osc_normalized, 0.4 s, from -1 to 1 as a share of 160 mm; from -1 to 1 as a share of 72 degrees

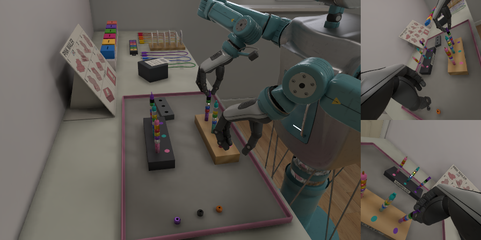R 435 -75 157, -1 0 -100, 99 -10 -1, 6, tips 15 35 125, 24 56 126, 7 58 126. L 466 254 180, 0 0 -100, -72 69 0, 27, tips 15 -26 124, 23 -68 125, 6 -68 125. Base. Camera 686 693 547, -17 -83 -54, -98 18 3

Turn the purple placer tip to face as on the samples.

[0.000, 0.000, 0.000, 0.000, 0.000, 0.000, 1.00, 0.000, 0.044, -0.015, -0.004, -0.007, -0.006, -0.006, -0.022, -0.013, 0.000, 0.000, 0.000, 0.000, 0.000, 0.000, 0.43, 0.000, 0.000, 0.000, 0.000, 0.000, 0.000, 0.000, 0.000, 0.000, 0.000, 0.000, 0.000]
